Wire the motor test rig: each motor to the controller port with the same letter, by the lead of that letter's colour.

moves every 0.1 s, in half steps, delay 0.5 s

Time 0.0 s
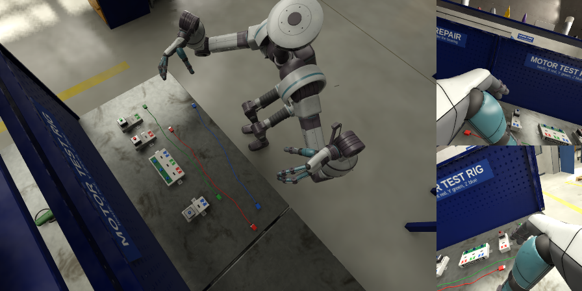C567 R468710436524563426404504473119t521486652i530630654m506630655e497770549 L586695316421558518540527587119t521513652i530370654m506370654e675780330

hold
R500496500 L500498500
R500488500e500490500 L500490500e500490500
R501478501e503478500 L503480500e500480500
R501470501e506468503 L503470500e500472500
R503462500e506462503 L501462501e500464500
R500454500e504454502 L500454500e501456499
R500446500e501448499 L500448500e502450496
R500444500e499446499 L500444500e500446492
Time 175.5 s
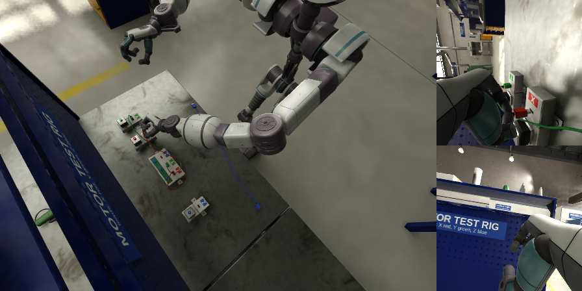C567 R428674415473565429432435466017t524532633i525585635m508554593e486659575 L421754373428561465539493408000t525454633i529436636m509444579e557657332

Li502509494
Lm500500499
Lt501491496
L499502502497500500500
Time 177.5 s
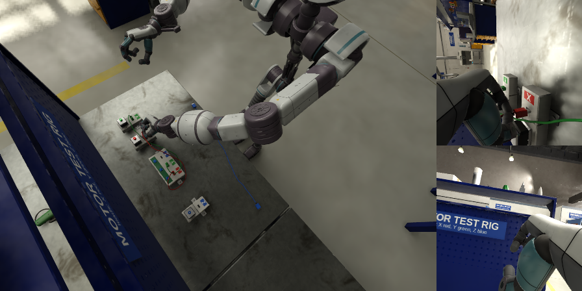C567 R428674415473565429432435466017t524532633i525585635m508554593e486659575 L420756373429563469530488405000t525454633i528436636m509444578e554653336

L500502497504520498500
L500502497504514501500
L498502499504510501500
hold
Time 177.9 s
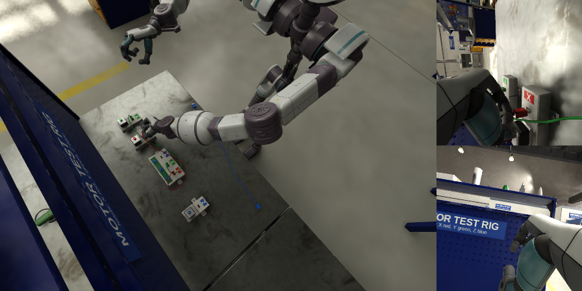C567 R428674415473565429432435466017t524532633i525585635m508554593e486659575 L420755373427563472525487404000t525454633i528436636m509444578e554653336

L500500500500502500500
hold
hold
L500502500500502500500
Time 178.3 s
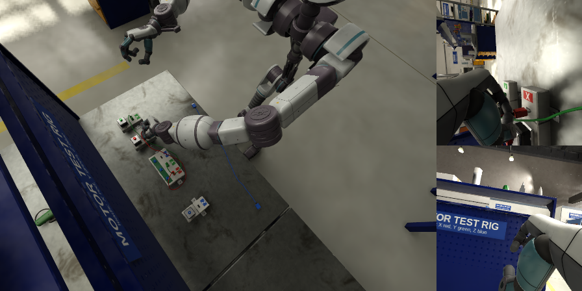C567 R428674415473565429432435466017t524532633i525585635m508554593e486659575 L419756374425564483513489401000t525454633i528436636m509444578e554656335

L499502502500506503500
L497502503502508504500
L499504502506506505500
L500504497508504506500t501489495i502511493
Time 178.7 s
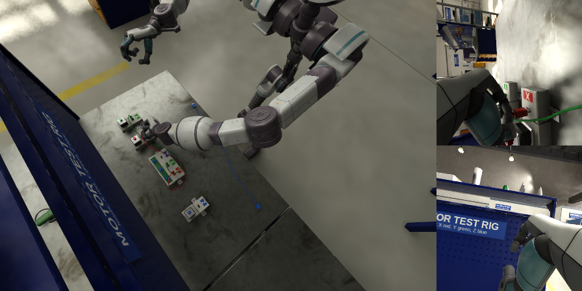C567 R428674415473565429432435466017t524532633i525585635m508554593e486659575 L419756374424564485511490401000t525454633i528436636m509444578e555657335

L503504497507502508500t501490495i502510494
Lt501488494i502512492
L503506497t501486493i501514491
Lt502484492i502515490
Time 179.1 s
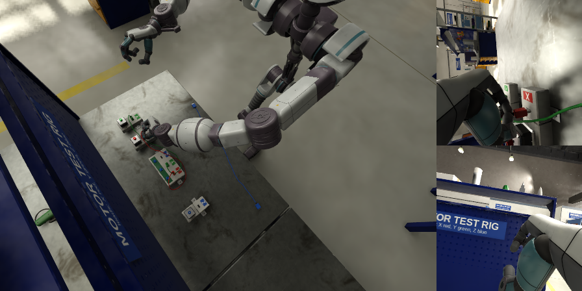C567 R428674415473565429432435466017t524532633i525585635m508554593e486659575 L419756374423562489507491401000t525454633i528436636m509444578e555660334

Lt502483490i503517488
L500504500502500501500t503481489i504518487
L503504500503500505500
L507504495507500511500
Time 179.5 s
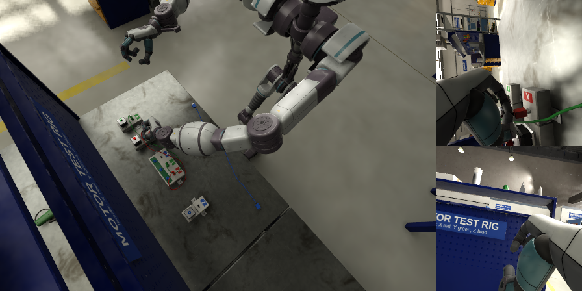C567 R428674415473565429432435466017t524532633i525585635m508554593e486659575 L419756374420560492506495400000t524454634i529436636m509444578e558665332

L509506495510500513500
L511506493507500513500
L505504497504500508500
L500504497502500504500
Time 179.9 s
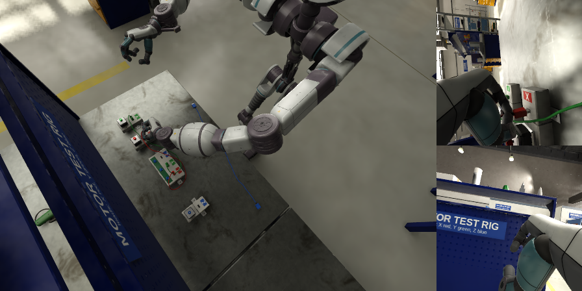C567 R428674415473565429432435466017t524532633i525585635m508554593e486659575 L419756374420559492506495400000t524454634i528436636m509444578e559666332

hold
hold
L500506500t504478487i505521484
L500508500499502502500t505472482i506526479
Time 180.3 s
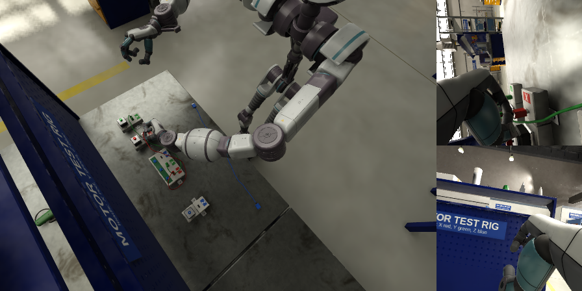C567 R428674415473565429432435466017t524532633i525585635m508554593e486659575 L421756373415553495506501400000t524454634i528436636m509444578e565674327

L500510500t505472481i507527478
L498512499t505471481
L498514499
L498518499501500498500
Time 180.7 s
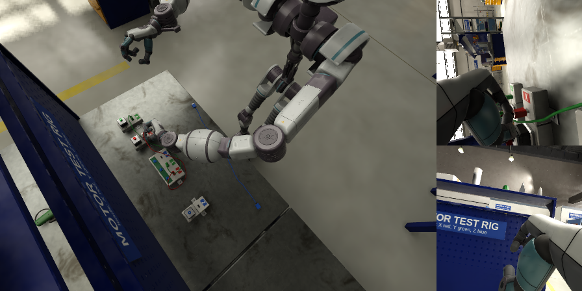C567 R428674415473565429432435466017t524532633i525585635m508554593e486659575 L421756373415552495506502400000t524454634i528436636m509444578e566676327

L497522497
L498524496503500500500
L500528497
L498530499
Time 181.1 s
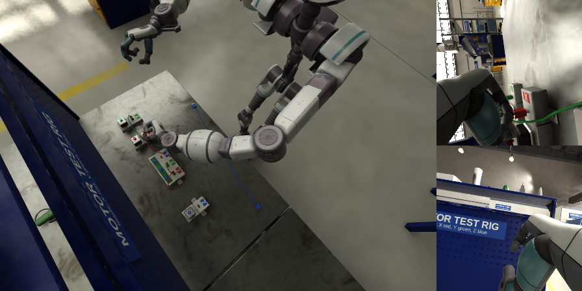C567 R428674415473565429432435466017t524532633i525585635m508554593e486659575 L421756373414551496505501400000t524454634i528436636m509444578e566677327

hold
hold
hold
L497512497497500497500
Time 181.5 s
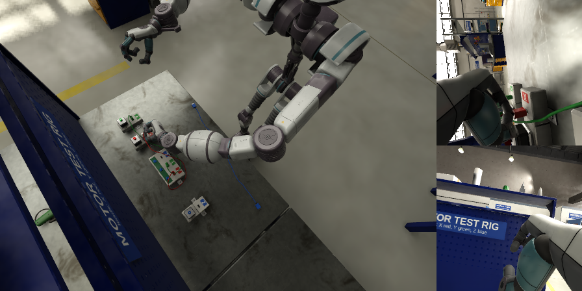C567 R428674416473565429432435466017t524532633i525585635m508554593e486659575 L421758373414552497505503400000t523454634i528435636m509444578e566679328

L497504497495500496500
L498500499495500496500
L498496499495500496500
hold
hold
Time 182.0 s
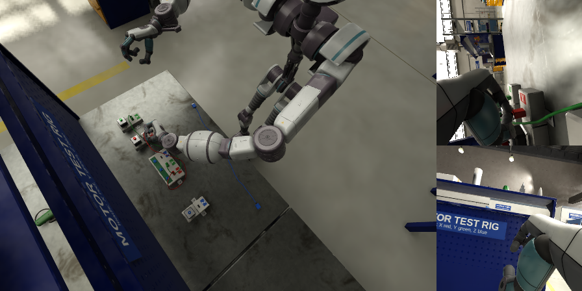C567 R428674416473565429432435466017t524532633i525585635m508554593e486659575 L421758373414551497505503400000t523454634i528435636m509444578e566679328

hold
Lt506471480i507528476
Li507527477
Lt504481487i504518485m500501503
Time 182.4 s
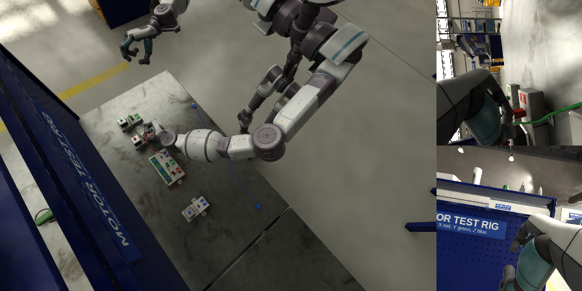C567 R428674415473565429432435466017t524532633i525585635m508554593e486659575 L421758373416554495506500400000t523454634i528436636m509444578e564675327

Lt502499496i500497495m500502509
Lt501513501i498482499m499500510
Lt501517502i497479499m499499509
L502498501t500517503i498482502m500500503
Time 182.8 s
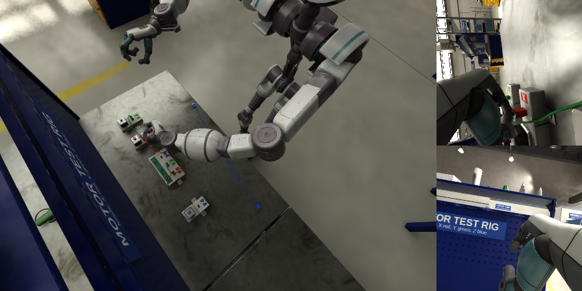C567 R428673415473565429432435466017t524532633i525585635m508554593e486659575 L421757373416554495506499400000t523453634i528436636m509444578e564674328

Lt500506499i499494500m500500503
Lm500501503
L507498501i500501500m500500503
L539478503
